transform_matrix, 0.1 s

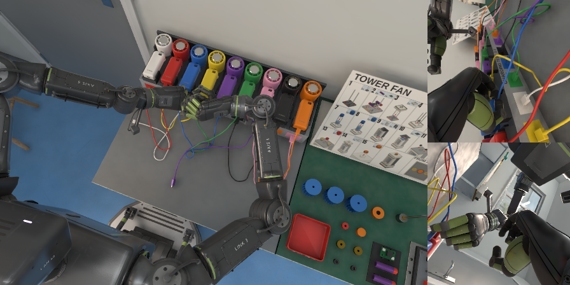R 519 -71 220, 39 92 -4, -92 39 0, 10, tips 17 29 106, 18 65 108, 7 43 74, -10 40 66, -21 39 59. L 564 -24 94, 70 -1 -71, -5 100 -7, 0, tips 18 -37 105, 19 -51 107, 6 -45 63, -10 -43 56, -22 -42 51. Base. Camera 174 -274 951, 30 10 -95, 34 -94 1
right matrix: -0.009 -0.920 0.392 0.519 -0.034 0.392 0.919 -0.071 -0.999 -0.005 -0.035 0.220; gripper: 0.010; thumb: 0.017 0.029 0.106; index: 0.018 0.065 0.108; middle: 0.007 0.043 0.074; ring: -0.010 0.040 0.066; little: -0.021 0.039 0.059
left matrix: -0.708 -0.052 0.704 0.564 -0.086 0.996 -0.013 -0.024 -0.701 -0.070 -0.710 0.094; gripper: 0.000; thumb: 0.018 -0.037 0.105; index: 0.019 -0.051 0.107; middle: 0.006 -0.045 0.063; ring: -0.010 -0.043 0.056; little: -0.022 -0.042 0.051
base: 0.000 0.000 0.000

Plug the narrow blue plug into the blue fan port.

right matrix: -0.010 -0.920 0.392 0.520 -0.034 0.392 0.919 -0.072 -0.999 -0.004 -0.036 0.219; thumb: 0.017 0.030 0.106; index: 0.017 0.065 0.108; middle: 0.006 0.043 0.074; little: -0.021 0.040 0.059
left matrix: -0.706 -0.061 0.705 0.573 -0.098 0.995 -0.012 -0.022 -0.701 -0.077 -0.709 0.094; gripper: 0.001; thumb: 0.019 -0.049 0.100; index: 0.021 -0.041 0.101; middle: 0.006 -0.045 0.064; ring: -0.011 -0.043 0.055
